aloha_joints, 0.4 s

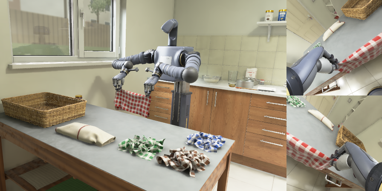R joints 62 58 -77 137 31 -73 68, 455 -151 159, 14 4 -99, 96 24 14, 0, tips 14 36 125, 24 47 125, 6 48 126, -10 43 56, -22 42 51. L joints 73 37 -89 142 35 -109 106, 391 110 159, 5 1 -100, -98 -18 -5, 0, tips 15 -38 125, 25 -49 125, 7 -52 127, -10 -43 56, -22 -42 51. Torso joints 710. Base. Camera 1388 1188 463, -65 -73 -21, -75 66 4
[1.268, 0.649, -1.562, 2.479, 0.618, -1.907, 1.858, 0.00, 0.015, -0.038, 0.125, 0.025, -0.049, 0.125, 0.007, -0.052, 0.127, -0.010, -0.043, 0.056, -0.022, -0.042, 0.051, 1.085, 1.014, -1.337, 2.390, 0.547, -1.278, 1.180, 0.00, 0.014, 0.036, 0.125, 0.024, 0.047, 0.125, 0.006, 0.048, 0.126, -0.010, 0.043, 0.056, -0.022, 0.042, 0.051, 0.710, 0.000, 0.000, 0.000]

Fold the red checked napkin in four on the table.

[1.230, 0.639, -1.753, 2.454, 0.411, -1.850, 1.924, 0.00, 0.021, -0.080, 0.102, 0.017, -0.030, 0.116, 0.004, -0.030, 0.113, -0.010, -0.043, 0.055, -0.022, -0.042, 0.051, 0.979, 1.009, -1.397, 2.351, 0.376, -1.206, 1.220, 0.00, 0.020, 0.075, 0.103, 0.017, 0.029, 0.115, 0.003, 0.028, 0.112, -0.010, 0.043, 0.056, -0.021, 0.041, 0.051, 0.711, 0.000, 0.000, 0.000]
